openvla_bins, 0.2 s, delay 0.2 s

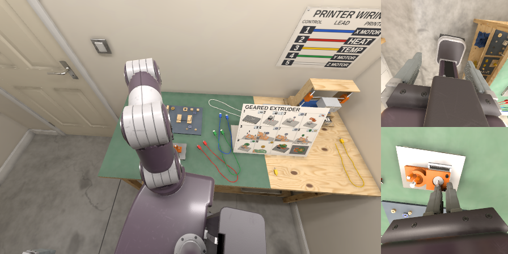R -136 94 866, 0 53 85, -97 21 -13, 12. L -466 447 473, 0 53 85, 18 -84 52, 94. Base. Head -79 58. Camera 1710, 0 -53 -85

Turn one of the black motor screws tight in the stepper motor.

128 128 129 128 128 128 8 128 128 128 128 128 128 255 128 128 128 128 128
